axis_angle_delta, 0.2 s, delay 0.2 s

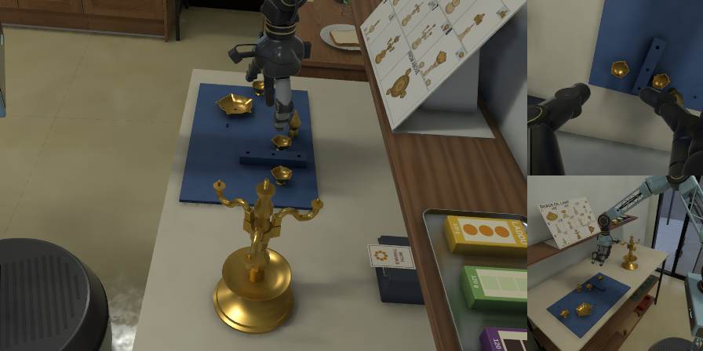R 713 -242 241, 4 -1 -100, 12 99 0, 63, tips 0 -44 176, 30 122 160, 0 42 178, -30 124 157. Camera 301 -1159 906, 31 70 -65, 94 -34 8

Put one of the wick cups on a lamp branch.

position: 3.2 10.4 -3.3; rotation: 0.10 0.24 -0.97 2.5; gripper: 6.4; thumb: 0.0 0.0 0.0; index: 0.0 0.4 -0.4; middle: 0.0 0.0 0.0; ring: 0.0 0.0 0.0
